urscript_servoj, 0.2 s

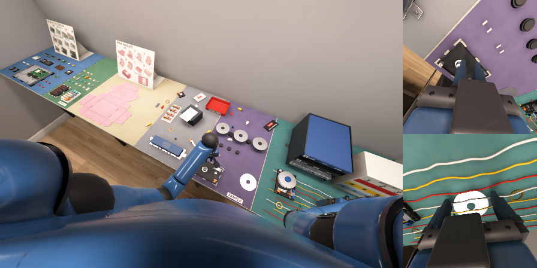R joints 71 16 83 0 -99 -49, 224 -646 25, 0 0 -100, -38 -93 0, 94. L joints -33 4 107 0 -111 53, 392 10 73, 0 0 -100, 34 -94 0, 20. Torso joints 730. Base. Camera 98 9 821, 52 7 -85, 14 -99 0
servoj([1.2478, 0.2769, 1.4505, 0.0018, -1.7300, -0.8591]) # right
rq_move(0) # right
servoj([-0.5799, 0.0737, 1.8690, 0.0026, -1.9398, 0.9288]) # left
rq_move(200) # left
set_torso([0.730])
set_base([0.000, 0.000, 0.0000])

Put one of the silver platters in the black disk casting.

servoj([1.2479, 0.2775, 1.4491, 0.0017, -1.7293, -0.8592]) # right
servoj([-0.4505, 0.0695, 1.8767, -0.0054, -1.9487, 0.7179]) # left
rq_move(175) # left
set_base([0.000, 0.000, 0.0001])
